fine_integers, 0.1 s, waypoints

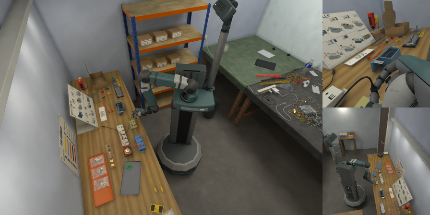R 76 -482 75, 52 -60 -61, -75 -66 2, 2, tips 18 34 107, 20 56 108, 6 45 63. Base. Camera 1029 -130 1311, -66 -6 -75, -9 100 0
7648,-48162,7481,23100,-10264,11210,178,1784,3375,10651,1978,5645,10791,624,4461,6299,0,0,0

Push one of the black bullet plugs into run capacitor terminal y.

8732,-49070,6981,23091,-10282,11221,0,1867,3974,10330,2049,4889,10363,623,4510,6358,100,0,2
